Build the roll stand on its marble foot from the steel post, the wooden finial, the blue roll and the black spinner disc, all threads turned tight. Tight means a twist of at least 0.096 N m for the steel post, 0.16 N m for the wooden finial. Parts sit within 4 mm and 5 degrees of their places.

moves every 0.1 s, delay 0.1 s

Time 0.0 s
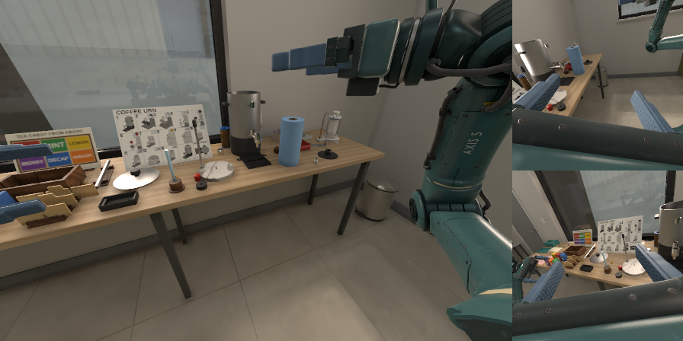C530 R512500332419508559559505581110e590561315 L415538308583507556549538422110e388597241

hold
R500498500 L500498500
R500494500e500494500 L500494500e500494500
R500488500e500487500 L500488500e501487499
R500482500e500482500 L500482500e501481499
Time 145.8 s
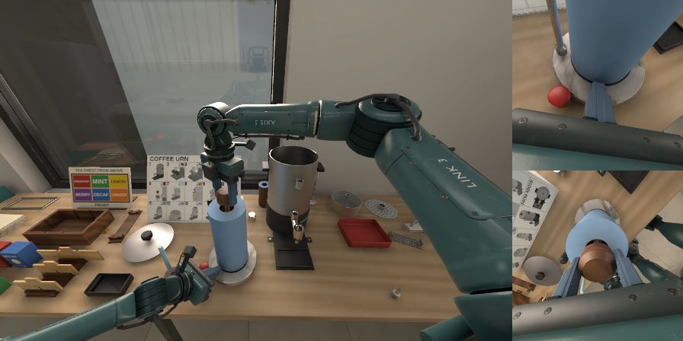C530 R476579343500600500571500429049e549522322 L468643330548563561579500438000e385587252

R500501501500532500500
hold
R500501501500504500500
hold
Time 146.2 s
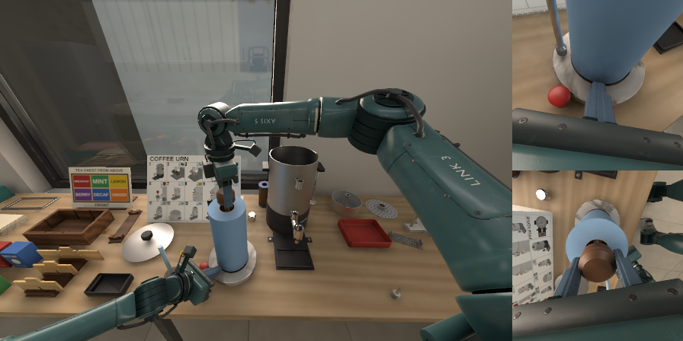C530 R477579343500600500540500408049e549520322 L468643330548563561579500438000e385587252

hold
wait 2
R500501501500501500523
hold
hold
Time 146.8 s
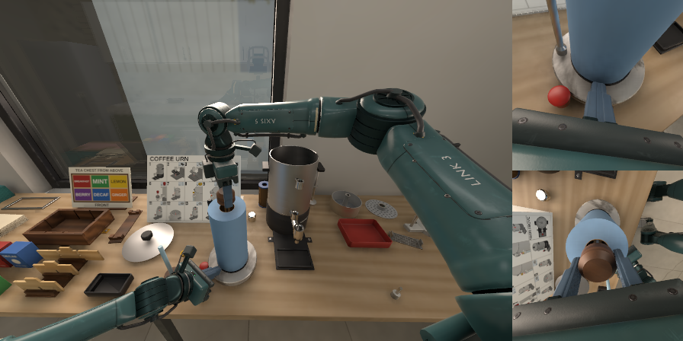C530 R477579343500600500540500408057e549520322 L468643330548563561579500438000e385587252

hold
hold
hold
R499498500 L497508498
R499496500 L497505497
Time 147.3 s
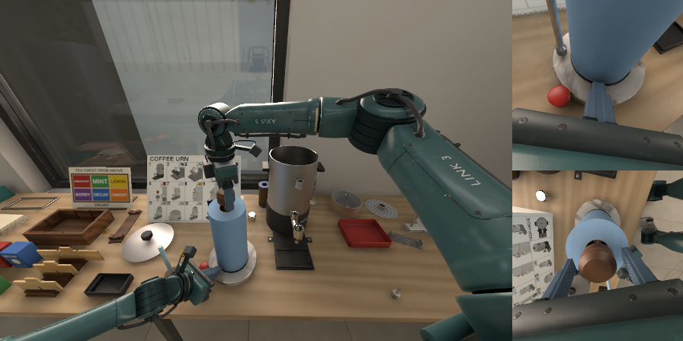C530 R477579343500600500539500408072e549520322 L468643330548563561579500438000e385587252

R500491500 L496501495
R501485500 L495494494
R503478497 L495483493
R506473492 L495473492
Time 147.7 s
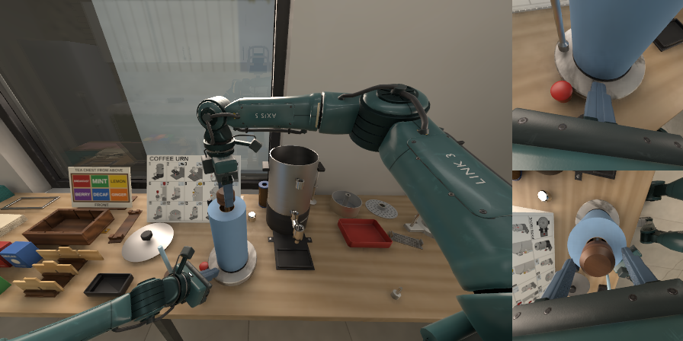C530 R477574342500600500539500408072e549517320 L466641327547564560579500439000e382584250

R509471488 L495466492500500500540e487480497
R512473485 L495462493500500500540e487477498
R514478483 L493460492500500500540e487477496
R514484484 L492463490500500500540e487478493
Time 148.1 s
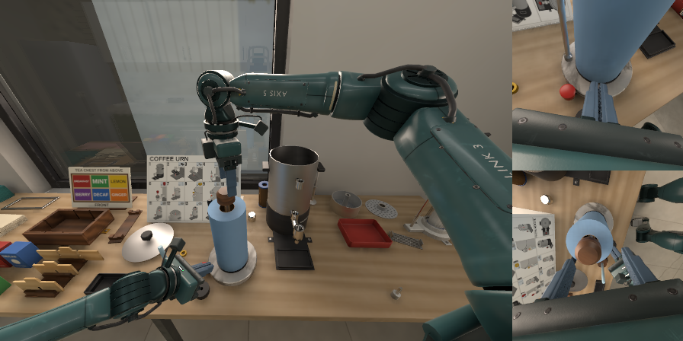C530 R481562337500600500539500408072e555511317 L464626324547564561579500439011e376575248

R511490486 L491471488500500500535
R507496490 L489484486
R504499494 L489496486
L490505487
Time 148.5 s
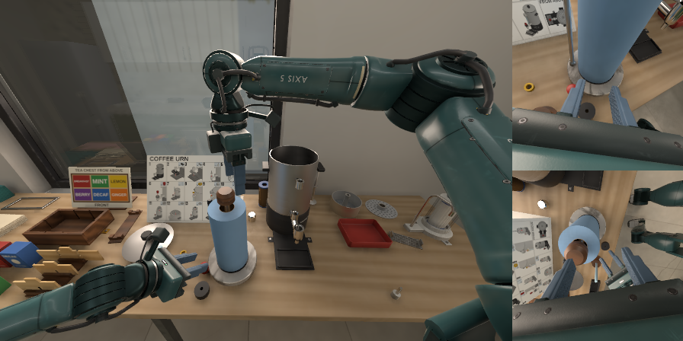C530 R485558332500600500539500408072e559509316 L460615319547564561579501439043e372570244

L492510490
R500501500 L496511494
L498509497
hold
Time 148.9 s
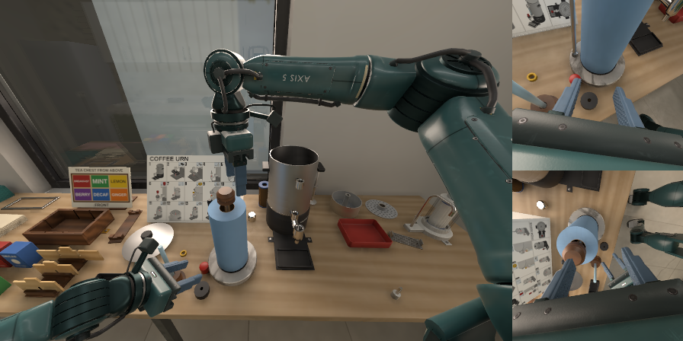C530 R486558331500600500539500408072e560509316 L457618315547564561579500439051e371570238

hold
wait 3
R500500499
hold
hold
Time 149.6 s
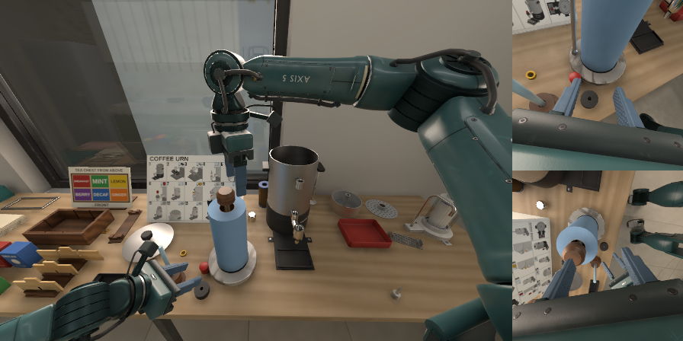C530 R486558331500600500539500408072e560509316 L456619314547564561579500439051e371570238

hold
hold
hold
hold
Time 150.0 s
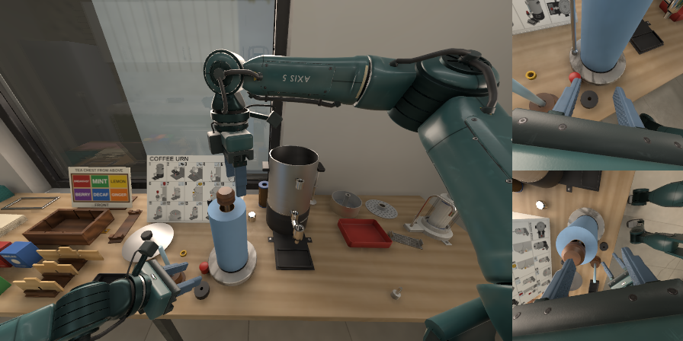C530 R486558331500600500539500408072e560509316 L456619314547564561579500439051e371570238

hold
hold
hold
hold
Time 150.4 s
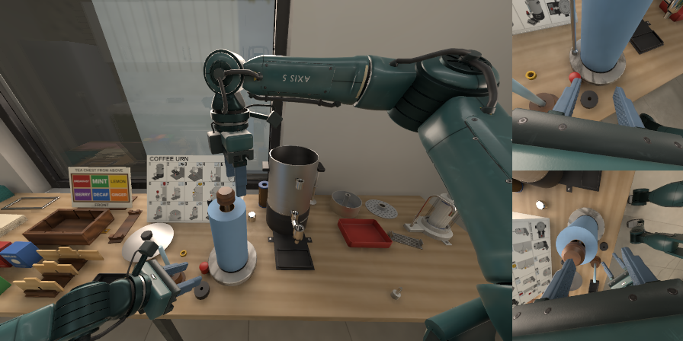C530 R486558331500600500539500408072e560509316 L457619314547564561579500439051e371570238

done
